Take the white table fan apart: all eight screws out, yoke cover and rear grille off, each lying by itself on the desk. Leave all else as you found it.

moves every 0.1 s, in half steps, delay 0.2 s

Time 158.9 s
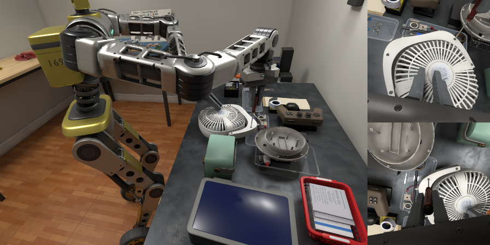C535 R553595404498600499400498490014e501545356 L527610426565573481473499404016e478542502

R498512499499526502500
R498514499
R498514499499500502500
hold
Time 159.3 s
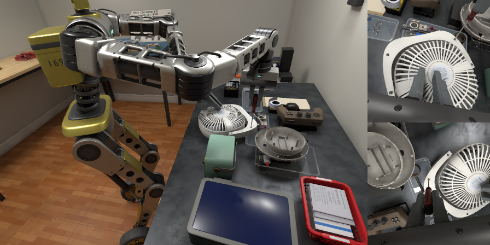C535 R553595404498600500406498534014e501545355 L527610426565573481473499404016e478542502

hold
R498514499500448503500
R498514499502400504500
R497514498502380504500
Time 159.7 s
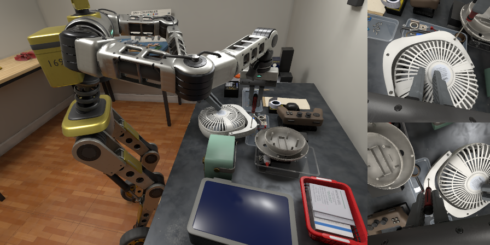C535 R553595404499600500405499530014e501545355 L527610426565573481473499404016e478542502

R497514498503376502500
R498514496503374502500
R500514497500376503500
R500514497500376503500
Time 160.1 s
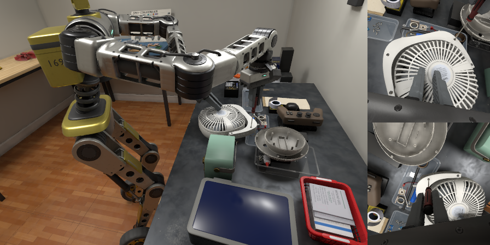C535 R553595404499600500415499447014e501544355 L527610426565573481473499404016e478542502

R500514497500376503500
R498514496502376504500
R498514496503376502500
R500514497503376502500
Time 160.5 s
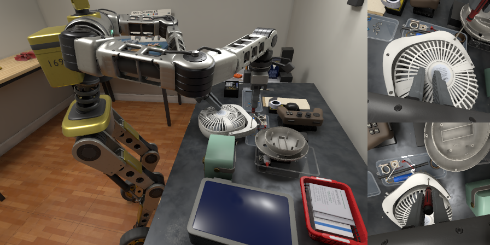C535 R553595403498600499489499401014e501543355 L527610426565573481473499404016e478542502

R500514497500376503500
R500514497500376503500
R500514497500374503500
R501514498502374504500
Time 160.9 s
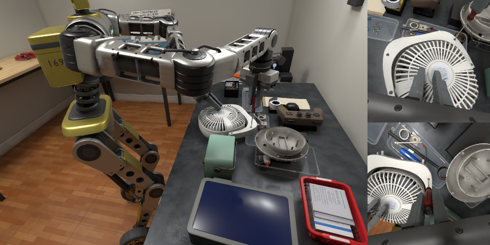C535 R553595403499600499570500429014e501542354 L527610426565573481473499404016e478542502

R501514498500376503500
R501514498500376503500
R501514498502376504500
R501514498502376504500
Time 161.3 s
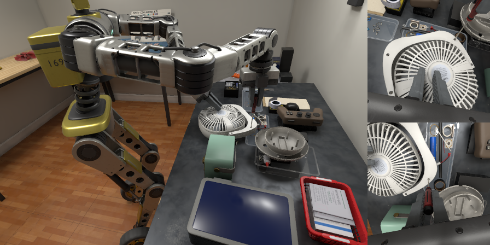C535 R553595403499600499599501511014e501541354 L527610426565573481473499404016e478542502

R500514500502376501500
R500514500502376501500
R501514498503376502500
R501514498502376504500
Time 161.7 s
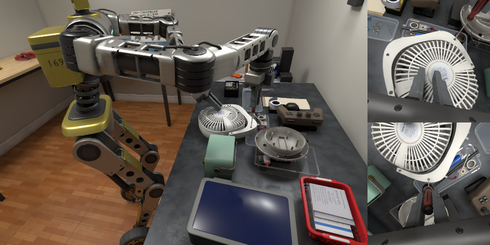C535 R553595403499600499553501585014e501540354 L527610426565573481473499404016e478542502

R500512500500384503500
R500512500499426502500
R498512499499470502500
hold
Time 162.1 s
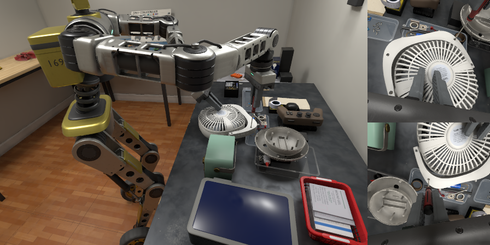C535 R553595403498600500474500596014e502540354 L527610426565573481473499404016e478542502

hold
R501494498500498503500 L498496506505500504503
R503472500 L499474514503500502500
R504446501 L502468544499500494500
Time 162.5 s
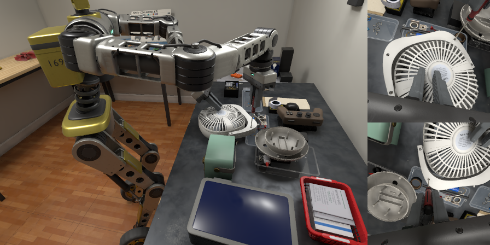C535 R553595403498600499468500595014e502540354 L527610426565573481473499404016e478542502

R501436506500502500500 L499478577496502485500
R495444516500518500500 L501492598495502481500
R488460529500536500500 L500496603493500480500
R478478549498560499500 L499500604493500480500
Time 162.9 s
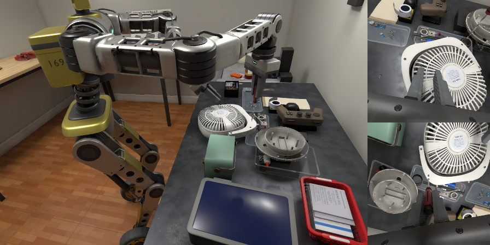C535 R554584404497600500470499595014e502536355 L527605438570569480473500404019e476539512

R472494564498580499500 L499508600496500479500
R468500576500594500500 L504532581498500483500
R468502579500600500500 L506558555497500488500
R465502579500600500500 L508576529
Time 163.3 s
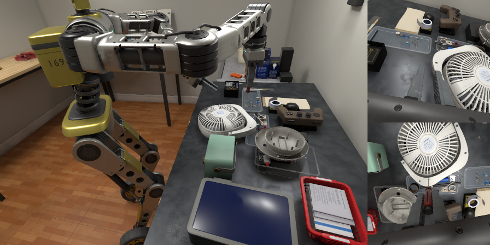C535 R549580415498600500518501598014e504534359 L527606460579557478473500404019e465542532

R465502579500600500500 L507584510
R465500579500602500500 L507580498
R465500579498602499500 L507568498
R465500579498602499500 L504540498
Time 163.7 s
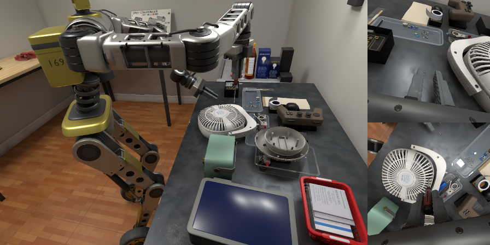C535 R541580433499600501580501560014e506534369 L529622465581554477472500404019e459553535

R466502577500602500500
R466502577500602500500 L500500500
R468502576498598499500
R471504568498586499500
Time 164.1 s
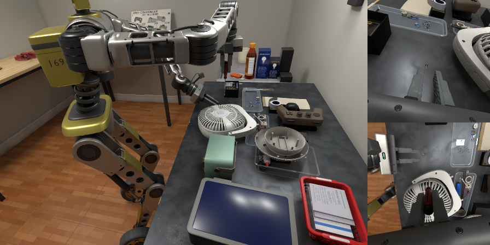C535 R534580450499600500599501489014e507535382 L529629465581553477472500404019e459560532

R476512555501572498500
R483538535501550498500
R489564522500530500500
R497580510500514500500
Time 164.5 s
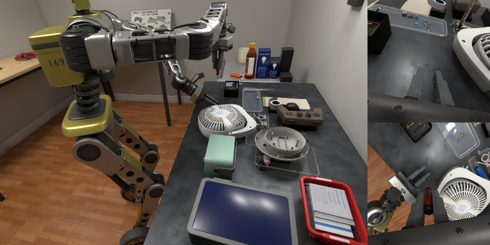C535 R528582463500600500577500436014e505535394 L529629465581554477472500404019e459560532

R500582503
R500570500
R498552499
R500528500
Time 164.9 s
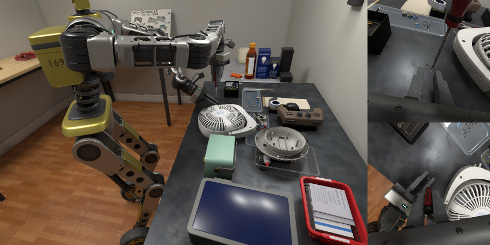C535 R528599465500600500570500429014e504543397 L529629465581554477473500404019e459560532

L500500500500500500481
hold
hold
hold
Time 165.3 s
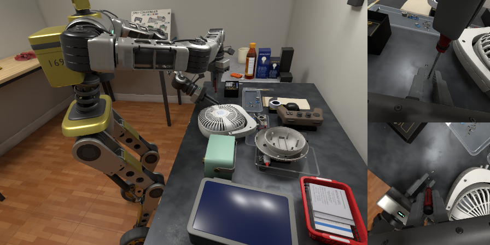C535 R528604465500600500570500429014e503546397 L529629465581554477472500404004e459560532

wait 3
R500468500
R500432500
R501408498500502500500
R502408497499508502500 L500502500500500503500
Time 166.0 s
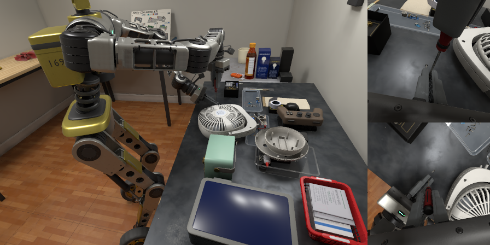C535 R527602465500600500570500429014e503545397 L529629465581554477472500404004e459560532

R506430492499528502500 L500502500504500515500
R511460488499552502500 L500504500508500529500
R517486480500576500500 L500506500511502541500
R520496477500594500500 L499506502514500548500
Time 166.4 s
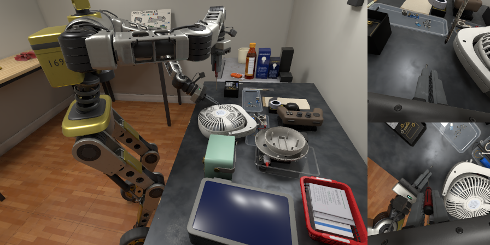C535 R528584464500600500564500423014e505536397 L529629465579557478473500404004e460557532

R522502474497602500500 L497506500514498548500e549420449
R524502475497606500500 L497506500512498544500e533448457
R524500475498606499500 L496504502507500533500
R524500475500606500500 L494504501504500521512e508492486
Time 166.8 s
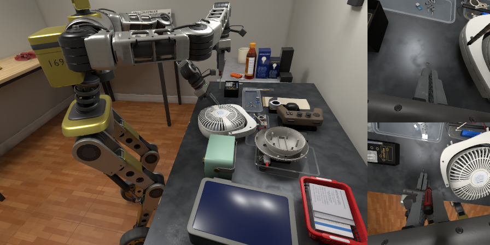C535 R532582460499600499504499400014e505536394 L530629465556581484472501404004e471541523

R525500474499606502500
R523500473499606502500 L498502499500500503500
R523500473497604500500
R522502474497596500500 L500496497498500499500
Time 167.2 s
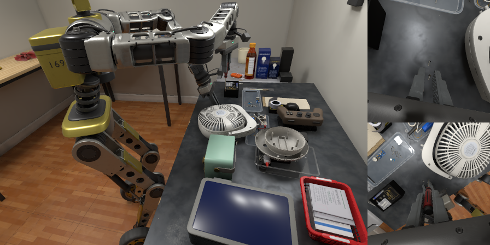C535 R536582455499600499439499421014e506537391 L529630466542590488472500404015e473537519

R517510480500578500500 L500470497496502492500
R511522486500558500500 L501440498493504480500
R505540494500532500500 L500422497488508466500
R502550497 L500416490484510455500
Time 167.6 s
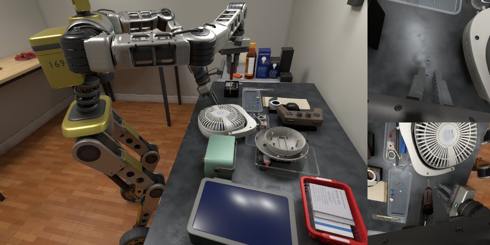C535 R542583449497600500401497487014e506538388 L529628465543589487471500404016e473536521

R498536499 L502422464484510455500
R500512500500500500500 L502436434485510461500
L503462410491506473500
L505486398496504485500
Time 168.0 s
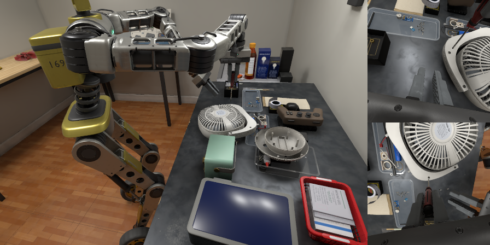C535 R542591448497600500400497502014e506542387 L529611462565571475465499406016e466536532

L505498394497502490500
L504500392496502492500
L503500394498502493500
L503498394498502493500
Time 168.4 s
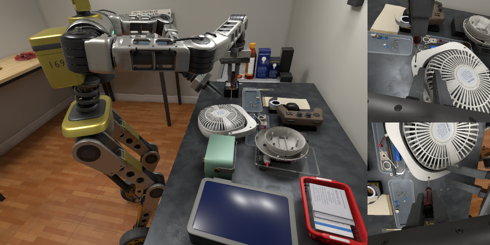C535 R542591448497600500400497502014e506542387 L530606441574560469462500408016e471544522

L503498397498502493500
L503502407498502493500
L502518438
L501532473498500499500
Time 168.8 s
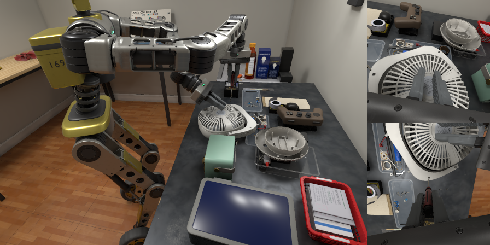C535 R542591448497600500400497502014e506542387 L530605418576556467460500408016e477550503

L499534494498500499500
L500528500
L498524503
hold
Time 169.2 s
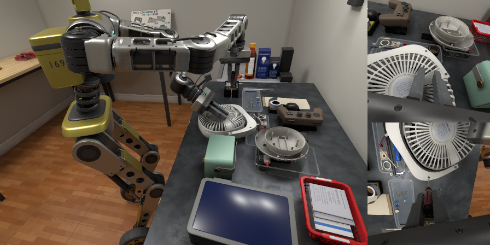C535 R542591448497600500400497502014e506542387 L531610409578553466460500408016e476555494

hold
hold
R501514498
R501526498
